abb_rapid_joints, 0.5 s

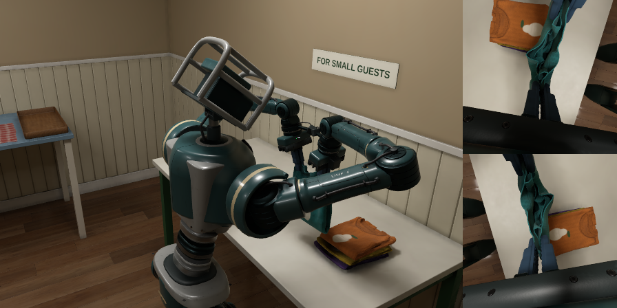R joints 115 37 -97 116 107 -74 -12, 394 -59 297, 13 24 -96, 99 0 14, 7. L joints 107 37 -88 116 103 -80 -11, 397 58 297, 13 -24 -96, -99 0 -14, 5. Torso joints 412. Base. Camera -462 -924 874, 47 80 -38, 86 -51 0
T_ROB_R: MoveAbsJ [115.2,36.8,-96.7,116.5,107.0,-73.6,-12.2], vmax, fine, tool0;
T_ROB_R: g_MoveTo 7.2;
T_ROB_L: MoveAbsJ [107.1,36.7,-87.7,115.7,102.6,-80.3,-10.7], vmax, fine, tool0;
T_ROB_L: g_MoveTo 4.7;
Set_torso [412.1];
Set_base [0.0,0.0,0.0];

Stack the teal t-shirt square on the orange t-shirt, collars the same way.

T_ROB_R: MoveAbsJ [115.2,36.9,-96.6,116.5,107.1,-73.6,-12.2], vmax, fine, tool0;
T_ROB_R: g_MoveTo 6.1;
T_ROB_L: MoveAbsJ [107.1,36.7,-87.6,115.7,102.7,-80.3,-10.6], vmax, fine, tool0;
T_ROB_L: g_MoveTo 0.0;
Set_base [17.1,-30.5,0.0];
